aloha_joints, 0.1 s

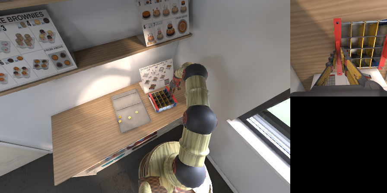R joints 14 45 30 63 1 40 -30, 710 -165 929, 1 0 -100, -27 96 0, 13. Torso joints 386. Base. Camera 53 182 1866, 56 -5 -83, -9 -100 0
[0.244, 0.781, 0.530, 1.107, 0.014, 0.706, -0.526, 0.10, 0.386, 0.000, 0.000, 0.000]

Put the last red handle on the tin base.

[0.244, 0.788, 0.529, 1.102, 0.014, 0.706, -0.535, 0.05, 0.386, 0.000, 0.000, 0.000]
